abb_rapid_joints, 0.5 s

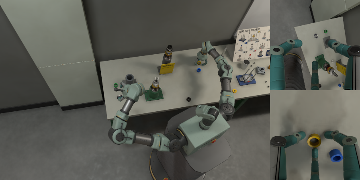R joints 79 45 -83 43 -125 100 -5, 591 -497 835, 0 0 -100, -88 48 0, 52, tips 0 -34 147, 30 17 146, -29 17 146. L joints 134 57 -96 112 -126 123 8, 472 330 1210, 48 12 -87, 88 -6 47, 69, tips 0 42 146, 37 -21 146, -37 -21 146. Torso joints 332. Base. Camera -209 660 2692, 40 -24 -88, -49 -87 2
T_ROB_R: MoveAbsJ [79.0,45.5,-83.4,43.4,-125.3,100.5,-4.6], vmax, fine, tool0;
T_ROB_R: g_MoveTo 51.8;
T_ROB_R: Set_thumb [0.0,-34.2,146.6];
T_ROB_R: Set_index [29.6,16.7,146.4];
T_ROB_R: Set_middle [-29.0,16.7,146.4];
T_ROB_L: MoveAbsJ [134.4,57.3,-96.4,111.6,-126.4,122.7,7.9], vmax, fine, tool0;
T_ROB_L: g_MoveTo 69.2;
T_ROB_L: Set_thumb [0.0,42.4,146.0];
T_ROB_L: Set_index [37.1,-21.2,146.2];
T_ROB_L: Set_middle [-36.9,-21.4,146.3];
Set_torso [332.2];
Set_base [0.0,0.0,0.0];

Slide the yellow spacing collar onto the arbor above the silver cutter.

T_ROB_R: MoveAbsJ [78.9,45.4,-83.4,43.3,-125.3,100.4,-4.5], vmax, fine, tool0;
T_ROB_R: g_MoveTo 35.2;
T_ROB_R: Set_thumb [0.0,-24.3,146.5];
T_ROB_R: Set_index [22.4,13.0,146.4];
T_ROB_R: Set_middle [-21.8,13.0,146.4];
T_ROB_L: g_MoveTo 69.4;
T_ROB_L: Set_thumb [0.0,42.6,146.1];
T_ROB_L: Set_index [37.0,-20.8,146.2];
T_ROB_L: Set_middle [-36.7,-20.9,146.3];
Set_base [0.1,0.1,0.0];
